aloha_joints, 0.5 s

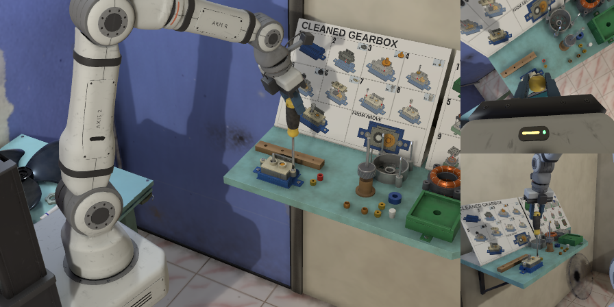R joints 16 9 110 -1 40 2, 562 -142 225, 35 -11 -93, -29 -96 0, 31. Torso joints 464. Camera -559 -1036 1108, 58 58 -58, 68 -73 -5
[0.272, 0.148, 1.915, -0.012, 0.706, 0.030, 0.28, 0.464]

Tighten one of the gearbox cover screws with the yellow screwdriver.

[0.227, 0.155, 1.907, -0.180, 0.733, 0.449, 0.20, 0.464]
